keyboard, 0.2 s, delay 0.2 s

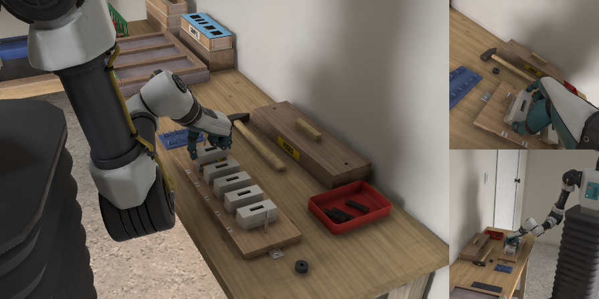R -23 638 964, -1 99 13, 90 -5 43, 47, tips 15 5 124, 15 91 126, 7 45 63, -10 43 56, -22 42 51. Base. Camera 1504, 1 55 83, 100 -1 0

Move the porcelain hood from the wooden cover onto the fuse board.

> d2 f2 w4 x15
